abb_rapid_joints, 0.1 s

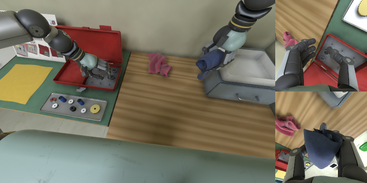R joints 140 40 -129 107 -77 34 -72, 504 -263 260, 0 1 -100, -76 -65 -1, 25, tips 0 -22 146, 23 20 147, 0 20 147, -23 21 147. L joints 113 68 -112 119 -59 19 72, 479 227 142, 10 -46 -88, -25 85 -47, 31, tips 0 25 145, 23 -23 146, 0 -23 147, -23 -23 147. Torso joints 674. Base. Camera 123 8 586, 52 6 -85, 11 -99 0
T_ROB_R: MoveAbsJ [140.2,40.1,-128.6,106.9,-76.8,33.9,-72.3], vmax, fine, tool0;
T_ROB_R: g_MoveTo 24.9;
T_ROB_R: Set_thumb [0.0,-22.2,145.6];
T_ROB_R: Set_index [23.0,19.8,147.0];
T_ROB_R: Set_middle [0.0,20.3,146.9];
T_ROB_R: Set_ring [-23.0,20.5,146.9];
T_ROB_L: MoveAbsJ [112.6,68.1,-112.0,119.5,-59.2,18.8,71.7], vmax, fine, tool0;
T_ROB_L: g_MoveTo 30.6;
T_ROB_L: Set_thumb [0.0,25.0,145.1];
T_ROB_L: Set_index [23.0,-23.5,146.2];
T_ROB_L: Set_middle [0.0,-23.2,146.6];
T_ROB_L: Set_ring [-23.0,-22.9,146.7];
Set_torso [674.0];
Set_base [0.0,0.0,0.0];

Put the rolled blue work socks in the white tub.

T_ROB_R: MoveAbsJ [140.9,41.8,-132.0,100.5,-79.5,33.1,-77.5], vmax, fine, tool0;
T_ROB_R: g_MoveTo 22.8;
T_ROB_R: Set_thumb [0.0,-21.6,145.5];
T_ROB_R: Set_index [23.0,19.3,147.0];
T_ROB_R: Set_middle [0.0,19.1,146.9];
T_ROB_R: Set_ring [-23.0,19.9,146.7];
T_ROB_L: MoveAbsJ [113.5,63.9,-111.2,120.1,-61.9,17.1,76.7], vmax, fine, tool0;
T_ROB_L: g_MoveTo 30.3;
T_ROB_L: Set_thumb [0.0,25.0,145.2];
T_ROB_L: Set_index [23.0,-23.6,146.1];
T_ROB_L: Set_middle [0.0,-23.1,146.7];
T_ROB_L: Set_ring [-23.0,-23.2,146.9];
Set_base [0.0,0.1,0.0];
